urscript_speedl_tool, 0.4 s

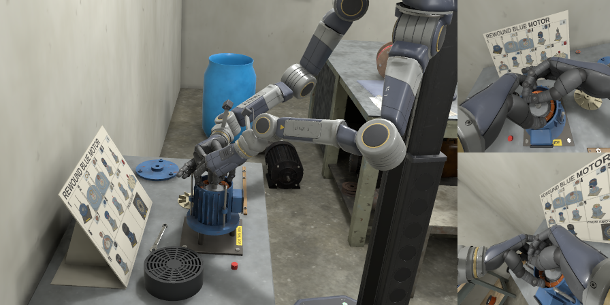R 1 662 1305, 36 21 -91, -93 0 -37, 0, tips 14 40 123, 22 46 118, 5 48 117, -18 145 98, -39 124 84. L -1 705 1311, -10 93 36, 96 0 28, 69, tips 14 -3 124, 24 -88 126, 7 -87 125, -10 -42 61, -22 -40 54. Base. Camera 898, 2 43 90, 100 -5 0

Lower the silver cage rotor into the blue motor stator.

speedl(in_tool([0.000, -0.005, 0.011, 0.02, 0.00, 0.00]), a=5) # right
rq_move(255) # right
set_thumb([0.000, 0.000, 0.000]) # right
set_index([0.000, 0.000, 0.000]) # right
set_middle([0.000, -0.003, -0.004]) # right
set_ring([0.000, 0.000, 0.000]) # right
set_little([0.000, 0.000, 0.000]) # right
speedl(in_tool([0.002, 0.000, -0.001, 0.00, 0.00, 0.00]), a=5) # left
rq_move(77) # left
set_thumb([0.000, 0.000, 0.000]) # left
set_index([0.000, 0.000, 0.000]) # left
set_middle([-0.003, 0.001, 0.000]) # left
set_ring([0.000, 0.000, 0.007]) # left
set_little([0.003, 0.003, 0.011]) # left
set_base([0.000, 0.000, 0.000])
